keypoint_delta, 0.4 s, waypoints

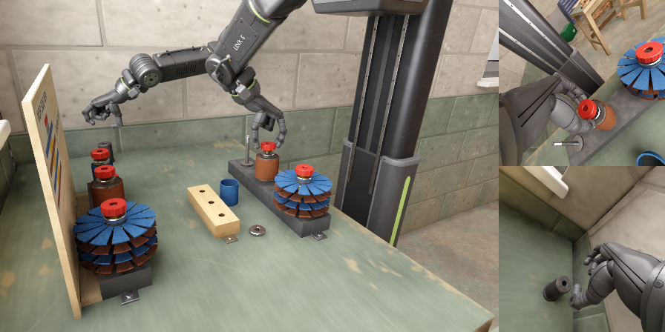R -400 256 845, -18 98 -2, -98 -18 -9, 26, tips 13 13 90, 13 66 91, 5 36 63, -9 33 56, -18 33 50. L 52 232 690, 0 100 -1, -93 -1 -37, 37, tips 12 -14 104, 19 -64 106, 4 -63 106, -9 -36 47, -18 -35 43. Base. Camera 358, 1 39 92, 100 -4 0

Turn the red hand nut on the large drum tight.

R500500499505500501496499500t500500500i500500500m500500500r500500500l500500500 L499500498541501471461501531t501499500i500500500m500499500r501502505l500502505 B500500500
